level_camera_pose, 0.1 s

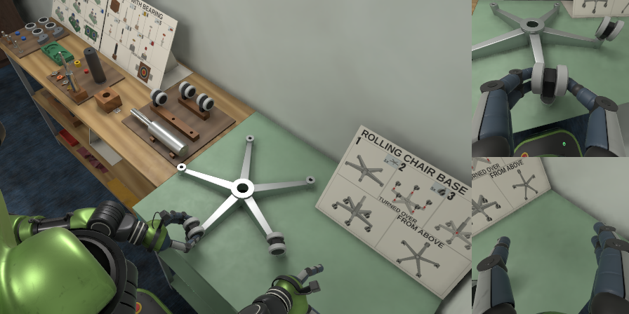R 202 889 281, 81 57 12, 15 0 -99, 126, tips 0 -75 146, 12 74 147, -12 74 147. L -138 954 494, 72 55 42, 51 0 -86, 43, tips 0 29 144, 12 -31 146, -12 -31 146. Base. Camera 1033, -1 78 62, 100 1 0
R551722320581557512515500401126t500500500i500500500m500500500 L466738374572555542551500414043t500500500i500500500m500500500 B500500500

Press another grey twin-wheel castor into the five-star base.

R550722320 L465740374572555542551500414028t500474491i500523493m500523493
